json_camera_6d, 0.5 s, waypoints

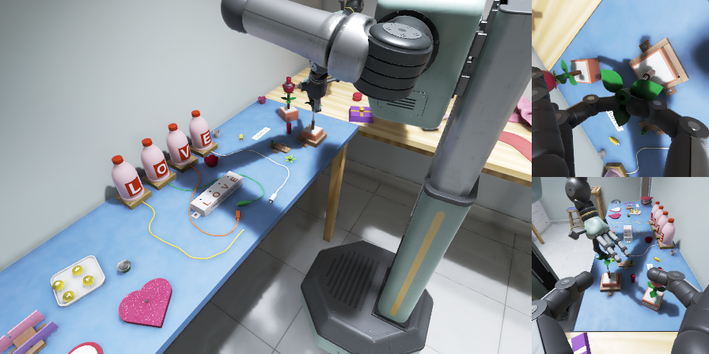R 257 -564 1214, -53 73 -43, -83 -34 44, 60, tips 0 -40 137, 23 102 129, 0 38 139, -23 103 129. L 173 -279 1155, 1 33 94, 24 92 -32, 6, tips 0 15 128, 23 -89 140, 0 -8 131, -23 -83 143. Base. Camera 1492, -4 -76 -65
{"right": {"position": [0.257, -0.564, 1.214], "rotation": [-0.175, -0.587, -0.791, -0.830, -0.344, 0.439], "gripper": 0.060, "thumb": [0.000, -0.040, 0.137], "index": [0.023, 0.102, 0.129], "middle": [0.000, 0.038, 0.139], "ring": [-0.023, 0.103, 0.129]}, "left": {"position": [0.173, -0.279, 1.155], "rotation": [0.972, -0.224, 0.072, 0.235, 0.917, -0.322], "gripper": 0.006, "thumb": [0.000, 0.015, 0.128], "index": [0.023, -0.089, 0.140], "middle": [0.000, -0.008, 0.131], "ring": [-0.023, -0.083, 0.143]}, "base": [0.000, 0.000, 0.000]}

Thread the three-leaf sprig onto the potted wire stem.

{"right": {"position": [0.257, -0.564, 1.214], "rotation": [-0.175, -0.587, -0.791, -0.830, -0.344, 0.439], "gripper": 0.060, "thumb": [0.000, -0.040, 0.137], "index": [0.023, 0.102, 0.130], "middle": [0.000, 0.038, 0.139], "ring": [-0.023, 0.102, 0.129]}, "left": {"position": [0.172, -0.278, 1.153], "rotation": [0.960, -0.279, 0.017, 0.272, 0.920, -0.281], "gripper": 0.000, "thumb": [0.000, 0.012, 0.126], "index": [0.023, -0.093, 0.137], "middle": [0.000, -0.003, 0.129], "ring": [-0.023, -0.087, 0.141]}, "base": [0.000, 0.000, 0.000]}
